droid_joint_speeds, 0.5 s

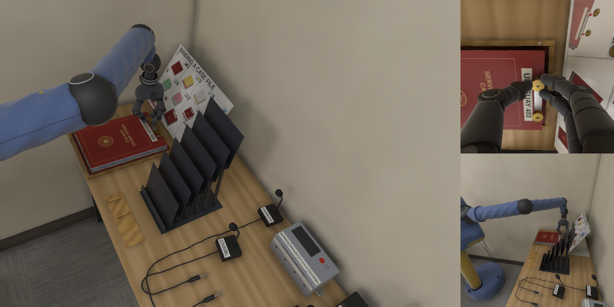R joints -65 119 50 66 -79 18 154, 775 -783 58, -1 1 -100, 48 -88 -1, 12, tips 0 -20 177, 15 15 178, -15 14 178. Torso joints 575. Base. Camera -248 -946 1014, 67 -13 -73, -1 -98 18

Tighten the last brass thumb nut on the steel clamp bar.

[0.00, 0.00, 0.00, 0.00, 0.00, 0.00, 0.00, 0.81, 0.000, -0.016, 0.002, 0.000, 0.019, 0.001, 0.000, 0.025, 0.002, 0.000, 0.000, 0.000, 0.000]
